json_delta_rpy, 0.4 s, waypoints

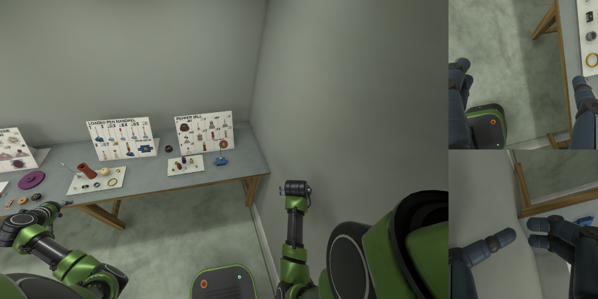R 440 -386 239, 42 2 -91, 13 99 9, 12, tips 0 -17 129, 12 13 130, -12 13 130. L 450 680 267, 15 34 -93, 97 -23 8, 126, tips 0 75 145, 12 -74 147, -12 -74 147. Base. Camera 112 -1 1037, 63 -10 -77, -15 -99 1

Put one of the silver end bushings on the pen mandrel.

{"right": {"position": {"x": -1.7, "y": 11.4, "z": 2.7}, "rotation": {"roll": 1.6, "pitch": -0.5, "yaw": -0.2}, "grip": 0.29, "thumb": {"thumb_x": 0.0, "thumb_y": -18.3, "thumb_z": 0.2}, "index": {"index_x": 0.0, "index_y": 6.0, "index_z": 0.0}, "middle": {"middle_x": 0.0, "middle_y": 6.0, "middle_z": 0.0}}, "left": {"position": {"x": -1.0, "y": -2.3, "z": 2.0}, "rotation": {"roll": 0.1, "pitch": -0.1, "yaw": 0.0}}, "base": {"forward": 0.0, "left": -0.1, "turn_left": 0.0}}
